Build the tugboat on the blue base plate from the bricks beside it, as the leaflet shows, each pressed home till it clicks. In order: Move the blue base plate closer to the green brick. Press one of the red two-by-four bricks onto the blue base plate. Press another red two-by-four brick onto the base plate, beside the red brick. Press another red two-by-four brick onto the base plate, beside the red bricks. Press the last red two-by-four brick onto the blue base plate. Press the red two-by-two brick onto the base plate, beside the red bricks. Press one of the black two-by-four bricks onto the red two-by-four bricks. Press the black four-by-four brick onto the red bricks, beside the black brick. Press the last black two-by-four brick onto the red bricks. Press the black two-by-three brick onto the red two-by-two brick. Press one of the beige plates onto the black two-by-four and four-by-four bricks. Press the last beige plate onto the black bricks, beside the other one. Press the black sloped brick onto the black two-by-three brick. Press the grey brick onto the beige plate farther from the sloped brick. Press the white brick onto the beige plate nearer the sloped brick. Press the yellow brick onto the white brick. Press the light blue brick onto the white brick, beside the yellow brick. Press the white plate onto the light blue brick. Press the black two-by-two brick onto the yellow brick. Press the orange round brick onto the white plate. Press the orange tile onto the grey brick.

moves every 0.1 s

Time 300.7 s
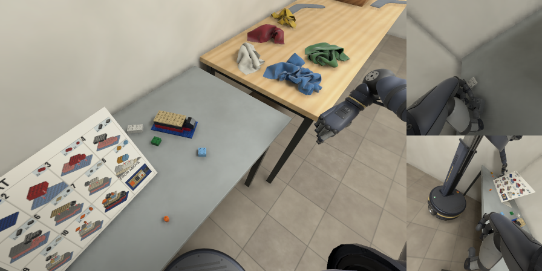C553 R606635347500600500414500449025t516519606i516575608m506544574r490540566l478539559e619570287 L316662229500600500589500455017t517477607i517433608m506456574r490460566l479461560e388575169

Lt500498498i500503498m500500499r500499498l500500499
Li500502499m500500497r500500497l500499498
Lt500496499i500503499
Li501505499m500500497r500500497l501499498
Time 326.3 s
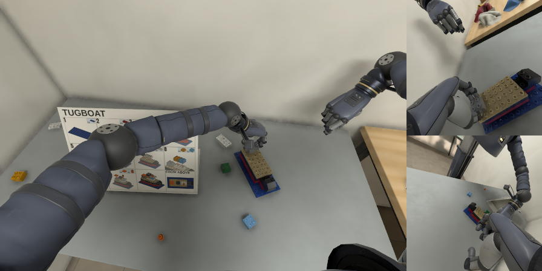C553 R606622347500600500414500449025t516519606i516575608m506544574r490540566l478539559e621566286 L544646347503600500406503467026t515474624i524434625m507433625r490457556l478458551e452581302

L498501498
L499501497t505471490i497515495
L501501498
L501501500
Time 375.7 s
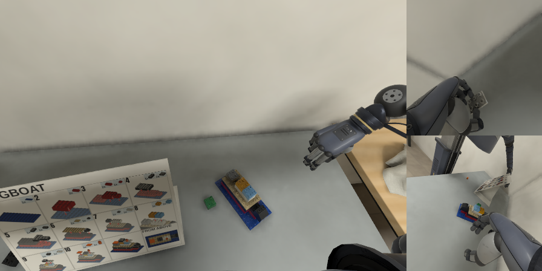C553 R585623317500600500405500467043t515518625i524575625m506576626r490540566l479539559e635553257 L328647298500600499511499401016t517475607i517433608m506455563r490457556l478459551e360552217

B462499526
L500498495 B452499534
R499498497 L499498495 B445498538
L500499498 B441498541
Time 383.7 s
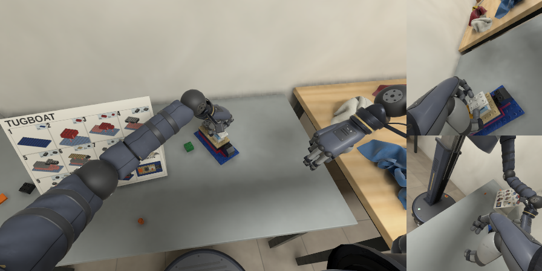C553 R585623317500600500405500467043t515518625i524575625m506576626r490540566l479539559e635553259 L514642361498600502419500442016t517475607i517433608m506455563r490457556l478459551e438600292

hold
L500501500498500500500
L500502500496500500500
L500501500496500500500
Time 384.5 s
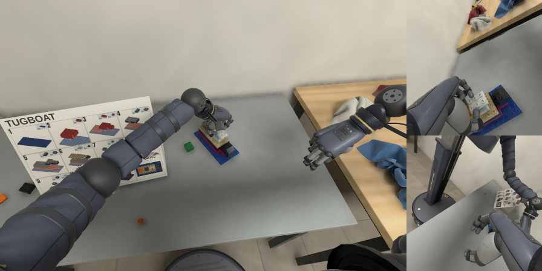C553 R585623317500600500405500467043t515518625i524575625m506576626r490540566l479539559e635553259 L514643361498600497419497442016t517475607i517433608m506455563r490457556l478459551e440599293

L501502499
L501502500
L501502501
L500502502
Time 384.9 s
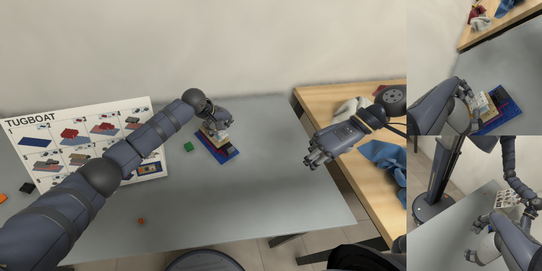C553 R585623317500600500405500467043t515518625i524575625m506576626r490540566l479539559e635553259 L515643362498600497419497442016t517475607i517433608m506455563r490457556l478459551e440599293

L498502502
L497502501
L497502499
L498502498
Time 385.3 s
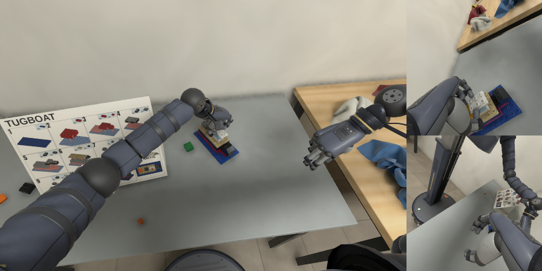C553 R585623317500600500405500467043t515518625i524575625m506576626r490540566l479539559e635553259 L514643361498600498419497442016t517475607i517433608m506455563r490457556l478459551e440599293

L499502497
hold
L501502498
L501502500
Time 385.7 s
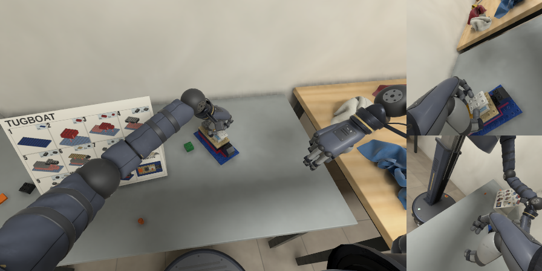C553 R585623317500600500405500467043t515518625i524575625m506576626r490540566l479539559e635553259 L514643361498600498419497442016t517475607i517433608m506455563r490457556l478459551e440599293

L500503501
L500505501
L500508501
L499512501
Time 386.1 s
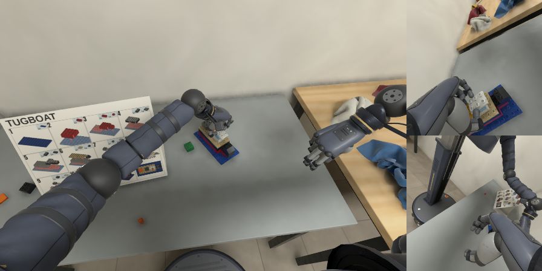C553 R585622317500600500405500467043t515518625i524575625m506576626r490540566l479539559e635553259 L515644362499600498419497442016t518475607i517433608m506455563r490457556l478459551e440599293

L499514500
L499513500
hold
hold
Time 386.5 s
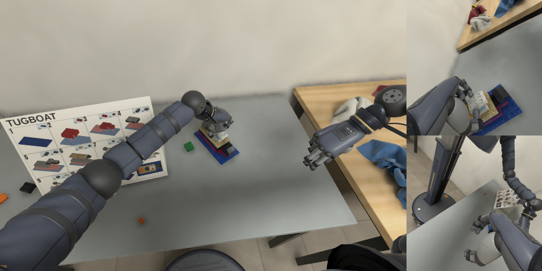C553 R585622317500600500405500467043t515518625i524575625m506576626r490540566l479539559e635554260 L515645362499600498419498442016t518475606i517433607m506455563r490457556l478459551e441600293

hold
L499504500t501486495i503515494
L499498500t500493498i501507498
L500497500t500501500i500500499
Lt499502500i499498500
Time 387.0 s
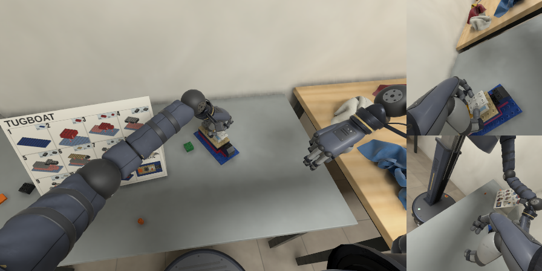C553 R584623317500600500405500467043t515518625i524575625m506576626r490540566l479539559e634553258 L514644361498600497419497442016t518475607i517433608m506455563r490457556l478459551e440599292

Lt499504501i499497500
L499499500t499505500i499496500
L499493500i499494500m500501504r500501502l500501502
L498485500m500501506r500502506l500501503
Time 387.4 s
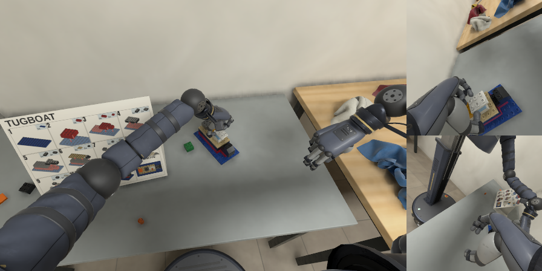C553 R585623317500600500405500467043t515518625i524575625m506576626r490540566l479539559e635553259 L514642361498600497419497442023t517480607i517429607m506455563r490457556l478459552e440599293

L495481499500499500500r500501504l501503504
L493481497m500500506r500503504l501501505
L495489498500499500500i500499500m500500506r500502504
L498497499
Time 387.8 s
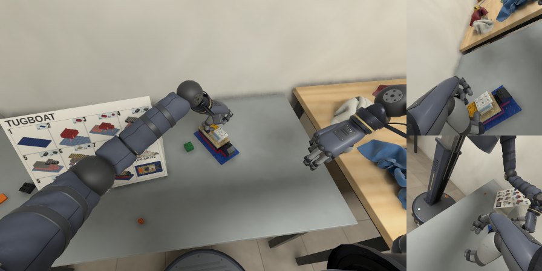C553 R585622317500600500405500467043t515518625i524575625m506576626r490540566l479539559e635553259 L512635361498600498419497441025t517481607i516426607m506456571r490460562l479461557e437598294

Ll500500502
L500500500r500500502
hold
Lt500502504i500497506m500501505
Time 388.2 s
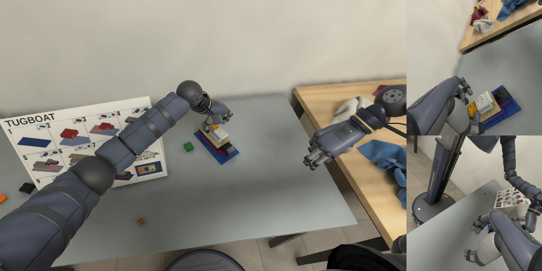C553 R585623317500600500405500467043t515518625i524575625m506576626r490540566l479539559e635553259 L512635360498600497420497441026t517481607i516425608m506456574r490461565l478461559e437598294

Lt502509512i501487514m499499521
Lt501520516i503477516m499478542r500499500
Lt497527512i505476510m500445545
Lt498522505i505487504m501446530r500499501l500500501
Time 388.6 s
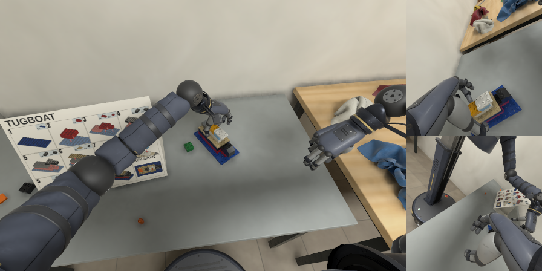C553 R585623317500600500405500467043t515518625i524575625m506576626r490540566l479539559e635553259 L512635360498600497419497441079t516505624i520399625m505423623r490460565l478461559e437598294

Lt499511500i505496501m501459509
Lt500504499i503497500m501481500
hold
hold
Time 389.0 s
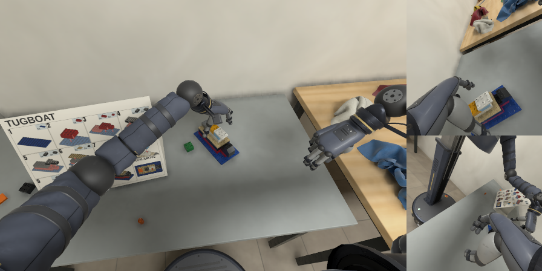C553 R585623317500600500405500467043t515518625i524575625m506576626r490540566l479539559e635553259 L512635360498600497419497441096t516512623i523396625m506394625r490460566l478461560e437598294

hold
hold
L491494497t499492502i500504501m500504500
L480488494500499500500t499484502i500512501m500512500
L470483492500497499500t500485501e470499496
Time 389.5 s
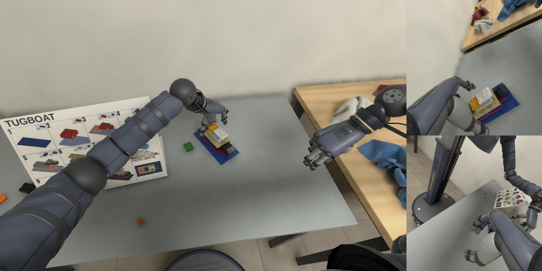C553 R584623317500600500405500467043t515518625i524575625m506576626r490540566l479539559e634553259 L506632359498600498420497440083t515501625i523405627m506401626r490460566l478461560e432598293

L464479491500497499500t500490500m500511500
L460476489500497500500t500492499i500506499m500512500
L458474488500496500500t500489500i500509500m500512500
L457473488500496500500t500495500i500509500m500512500
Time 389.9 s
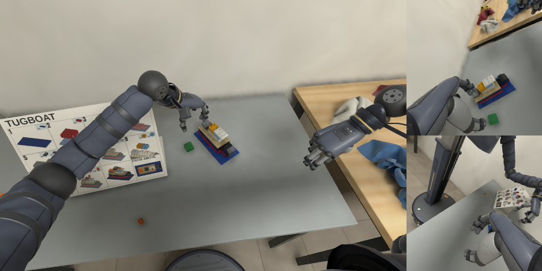C553 R585623317500600500405500467043t515518625i524575625m506576626r490540566l479539559e635553259 L488621354499600499424499435059t515489625i523415626m506415626r490460566l478461560e417597289

L456474488499496500500t500496500i500508500m500505500
L456474488499496500500t500497500i500503500m500504500
L456474488500496500500i500503500
L456473488500496500500t500499500m500503500
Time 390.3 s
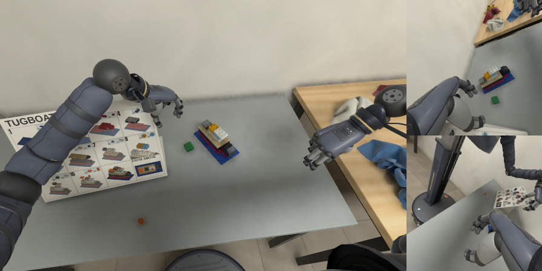C553 R585623317500600500405500467043t515518625i524575625m506576626r490540566l479539559e635553259 L469609349500600499428499431051t515486625i523420626m506421626r490460566l478461560e402594283

L456473488499496500500t500492499i500506499m500506499r500500498l501500498
L456474488499496500500t500498499i500502499m500502499r500500499l501500500
L456475488500495500500t500501500i500499500m500499500
L455477488500495500500t500503500r500500501l500500501
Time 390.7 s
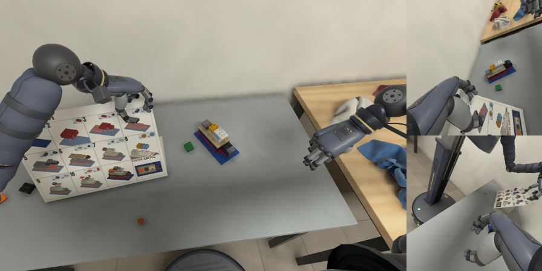C553 R585623317500600500405500467043t515518625i524575625m506576626r490540566l479539559e635553259 L449598343500600499433500425047t515484624i523422625m506423625r490460565l479461560e388589275

L454479487500495500500
L453480487500495500500m500499500
L453482487500496500500
L452485487499495500500
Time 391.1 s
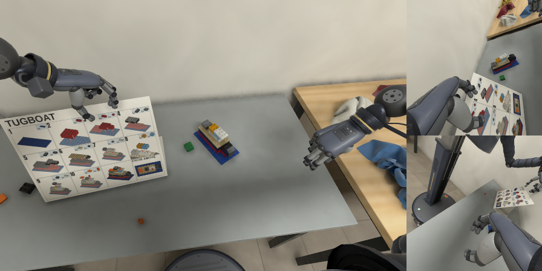C553 R585623317500600500405500467043t515518625i524575625m506576626r490540566l479539559e635553259 L429589337500600500439500421048t515485624i523421626m506421625r490460566l479461560e377583264

L451487486499495500500
L451489486500495500500
L451491486500495500500
L450493486500495500500
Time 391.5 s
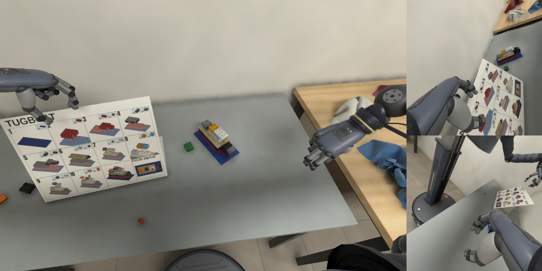C553 R585623317500600500405500467043t515518625i524575625m506576626r490540566l479539559e635553259 L407585331501600500445500416048t515485624i523421626m506421625r490460566l479461560e368577250

L450495487500495500500
L450498487500495500500
L450499486500495500500
L450500486501495500500
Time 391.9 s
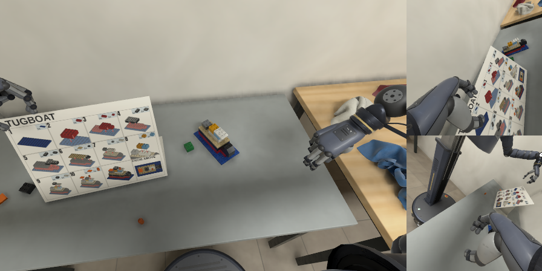C553 R585623317500600500405500467043t515518625i524575625m506576626r490540566l479539559e635553259 L384584325501600501452501412048t515485624i523421626m506421625r490460566l479461560e363570236

L450502486501495500500
L450505486500495501500
L451509486500495501500
L453516487500495500500e500499487
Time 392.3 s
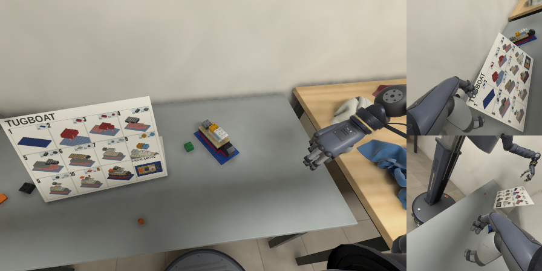C553 R585623317500600500405500467043t515518625i524575625m506576626r490540566l479539559e635553259 L362587319501600501459502409048t515485624i523421626m506421625r490460566l479461560e361561224

L456523488500495500500e503518494
L462533489500495500500
L468540491500495501500
L477545493500495501500
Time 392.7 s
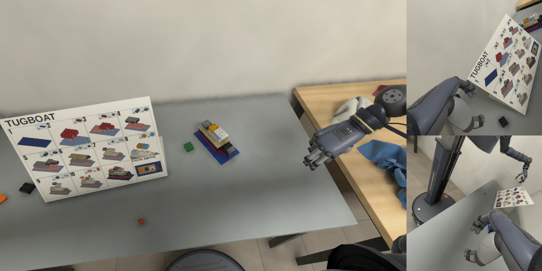C553 R585623317500600500405500467043t515518625i524575625m506576626r490540566l479539559e635553259 L346602315501600502466502406048t515485624i523421626m506421625r490460566l479461560e363570221

L484548495500496500500
L491551497500496500500
L496552499500496501500
L498552500500496501500
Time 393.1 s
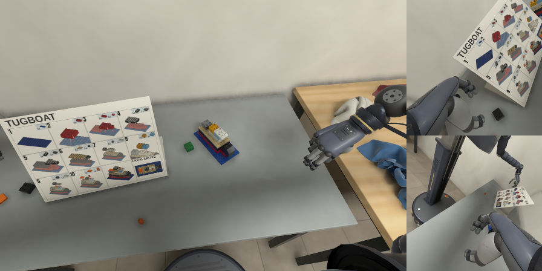C553 R585623317500600500405500467043t515518625i524575625m506576626r490540566l479539559e635553259 L342625314501600502472503404048t515485624i523421626m506421625r490460566l479461560e366581220

L499551500500496500500
L501549500500496500500e510520501
L501546500501497501500e509518502
L500541500501497501500
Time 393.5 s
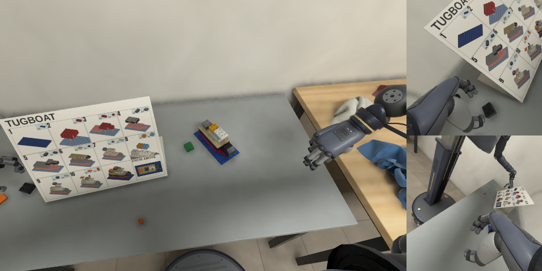C553 R585623317500600500405500467043t515518625i524575625m506576626r490540566l479539559e635553259 L342646314501600503477503403048t515485624i523421626m506421625r490460566l479461560e371591221

L500536500
L501529500500499500500
L501523500500499500500
L500517500
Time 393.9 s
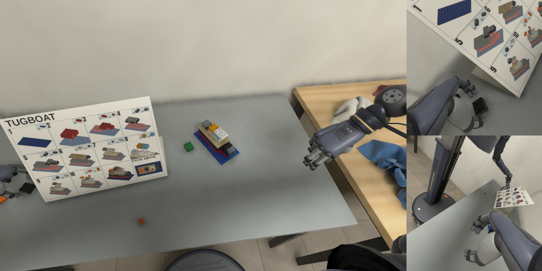C553 R585623317500600500405500467043t515518625i524575625m506576626r490540566l479539559e635553259 L343658313501600503479503402048t515485624i523421626m506421625r490460566l479461560e374597223

L500512500
L500506500
hold
L500500500
hold
Lt500496500i500505499m500504500
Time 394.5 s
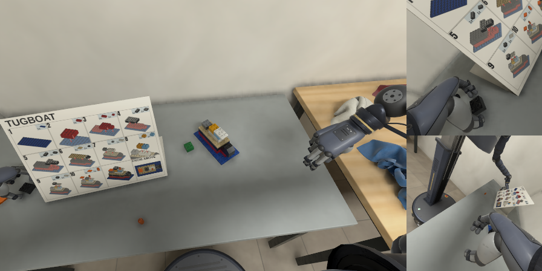C553 R585623317500600500405500467043t515518625i524575625m506576626r490540566l479539559e635553259 L342661314501600503479503402048t515485624i523421626m506421625r490460566l479461560e375598224

L500500499t500495500m500505500
Li500505500m500505500
Lt500496500i500504500m500505500
Lt500497500i500504500m500505500
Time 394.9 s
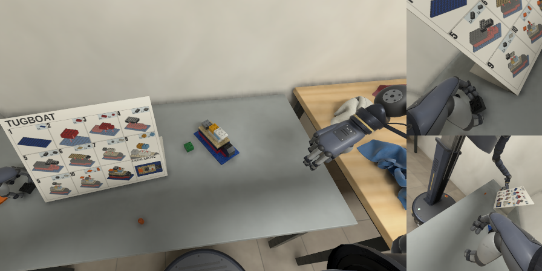C553 R585623317500600500405500467043t515518625i524575625m506576626r490540566l479539559e635553259 L342661313501600503479503402037t515479624i523427625m506428625r490460566l479461560e375598224

Lt500497500i500505500m500505500
Lt500497500i500504500m500505500
Lt500497500i500504500m500505500
Lt500496500i500504500m500505500
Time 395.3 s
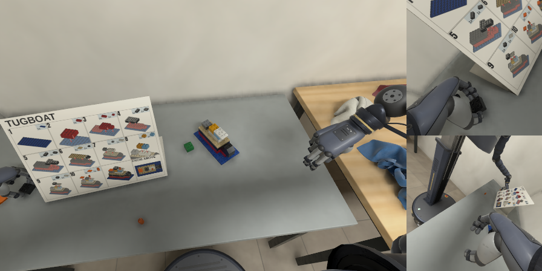C553 R585623317500600500405500467043t515518625i524575625m506576626r490540566l479539559e635553259 L342661313501600503479503402030t515477624i523432625m506433626r490460566l479461560e375598224

Lt500501500i500504500m500500499
Lt500496499i500501500m500503499
Lt501484496i499506498m500508497r500500498l500500498
Lt502472492i499510497m499513496r500500497
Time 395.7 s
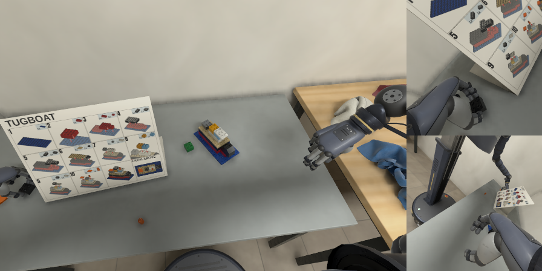C553 R585623317500600500405500467043t515518625i524575625m506576626r490540566l479539559e635553259 L342661313501600503479503402027t515476624i523434625m507434625r490460565l479461559e375598224

Lt503470490i499513495m499514494l501500497
Li499514496m499515494r500500497
Lr500500497l501499497
L500499500t502471490i498514496
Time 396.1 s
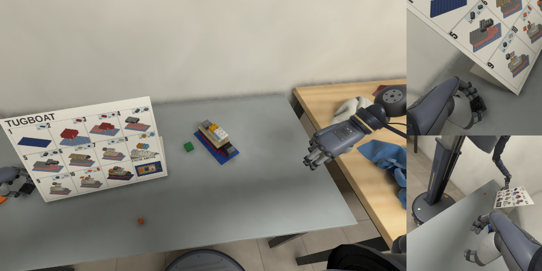C553 R585623317500600500405500467043t515518625i524575625m506576626r490540566l479539559e635553259 L342661313501600503479503402026t516475624i524434625m506434625r490460562l479460556e375598224

L500492500r500500497l500500498
L500483500r500500497l500500498
L500473500500501500500
L499465500500502500500r500499497l500499498
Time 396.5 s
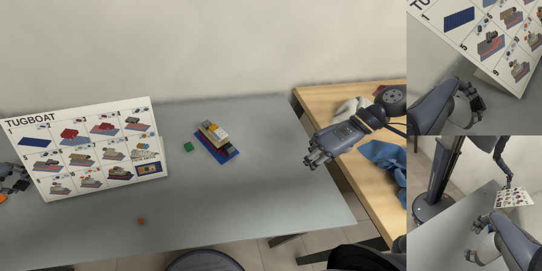C553 R585623317500600500405500467043t515518625i524575625m506576626r490540566l479539559e635553259 L342652314500600503478503403026t515475624i524434625m506434625r491460559l479460553e373595222

L500457499500503500500
L500451500500503500500
L501448500500504499500r499499499l500499499
L503447501500504499500
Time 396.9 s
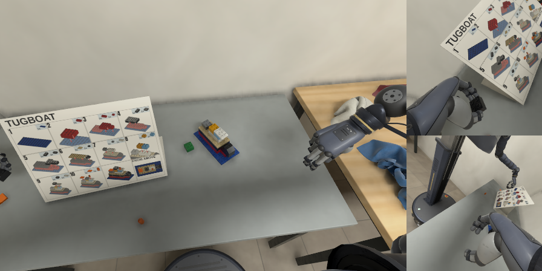C553 R585623317500600500405500467043t515518625i524575625m506576626r490540566l479539559e635553259 L343630314501600503473503404026t515475624i524434625m506434625r490459557l478459552e368586219

L508448503500504500500
L514450505499504500500r500498499l500500499e490475501
L521453507499504499500e491476503
L528458509500505499500e493480504
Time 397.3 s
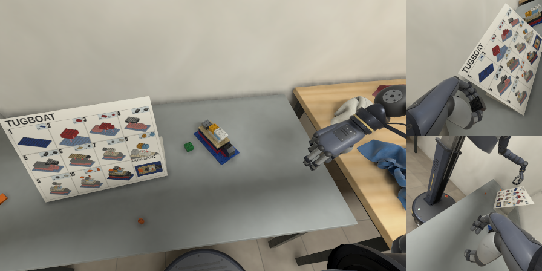C553 R585623317500600500405500467043t515518625i524575625m506576626r490540566l479539559e635553259 L350608316501600502467503406026t515475624i524434625m506434625r490457556l478458551e364576220

L536466512500505500500
L542474514500505500500
L546482515500505499500
L548488516500505499500
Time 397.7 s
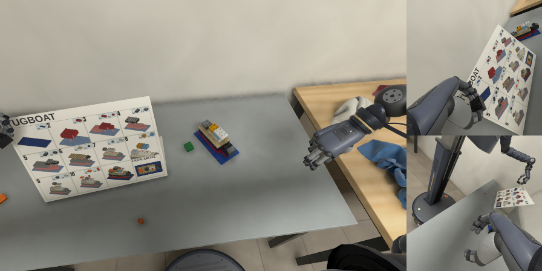C553 R585623317500600500405500467043t515518625i524575625m506576626r490540566l479539559e635553259 L369598322501600502459502409026t515475624i524434625m506434625r490457556l478458551e362569223

L549494517501505499500
L550498517501505499500
L551499517500505500500
L551499517500505500500
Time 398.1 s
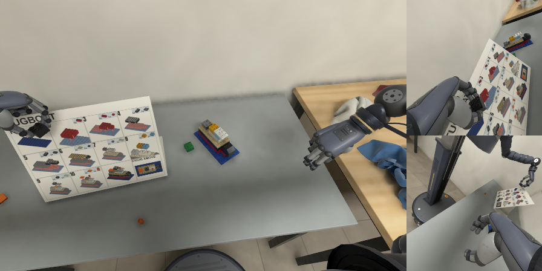C553 R585622317500600500405500467043t515518625i524575625m506576626r490540566l479539559e635553259 L392597330501600502452502412026t515475624i524434625m506434625r490457556l478458551e364575234

L551500517501505499500
L550500517501505499500
L550500516500505500500
L550500516500505500500
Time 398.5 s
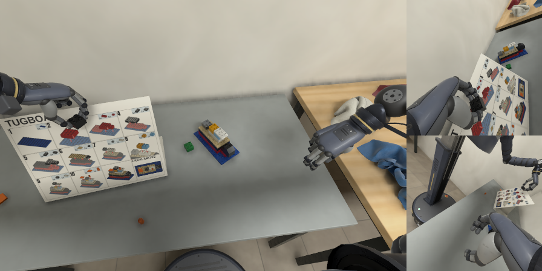C553 R585623317500600500405500467043t515518625i524575625m506576626r490540566l479539559e635553259 L414597337502600502446502416026t515475624i524434625m506434625r490457556l478458551e370583249

L550500516501506499500
L550500517501506499500
L550499517500505500500
L550499516500505500500
